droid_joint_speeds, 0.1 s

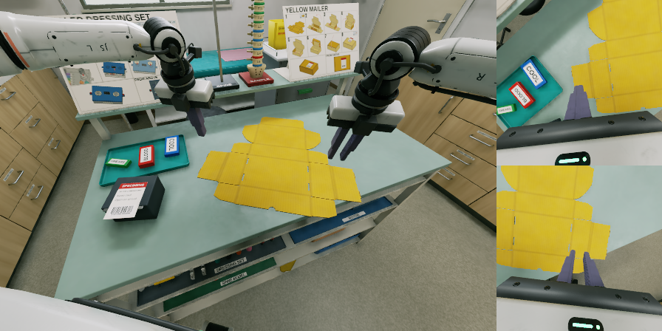R joints 105 29 -101 85 -86 82 -125, 564 -143 161, 20 0 -98, 1 -100 0, 21. L joints 114 42 -114 87 -82 73 -137, 581 260 165, 25 0 -97, 2 -100 0, 0. Torso joints 326. Base. Camera 149 17 497, 68 15 -72, 21 -98 0

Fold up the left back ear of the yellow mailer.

[-0.33, -0.03, -0.10, -0.49, -0.36, -0.49, -0.40, 1.00, -0.40, -0.28, -0.05, -0.36, -0.40, -0.55, 0.11, 1.00, 0.000, 0.000, 0.000, 0.00]
